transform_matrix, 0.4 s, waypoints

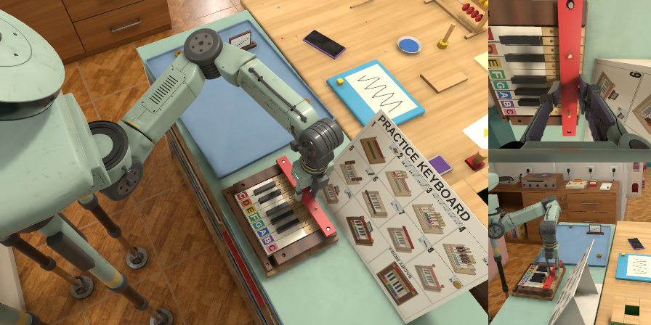R 645 -210 85, 0 0 -100, 100 1 0, 29. Base. Camera 293 -545 1012, 23 45 -86, 89 -46 0
matrix: -0.007 1.000 -0.003 0.645 1.000 0.007 0.002 -0.210 0.002 -0.003 -1.000 0.085; gripper: 0.029
base: 0.000 0.000 0.000

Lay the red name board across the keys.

matrix: -0.008 1.000 -0.004 0.645 1.000 0.008 0.002 -0.209 0.002 -0.004 -1.000 0.075; gripper: 0.000
